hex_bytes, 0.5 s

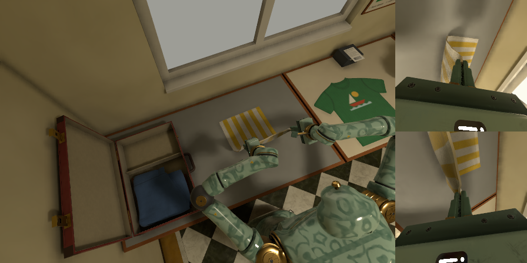R 411 888 398, -18 84 51, -30 -54 79, 3. L 171 885 309, -19 84 51, -29 -55 79, 3. Base. Camera 1110, -7 91 41, 100 7 0

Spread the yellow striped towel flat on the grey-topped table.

7FE4068FAA7D7FF7F8FFF80140D909A878007FFFFF800800800
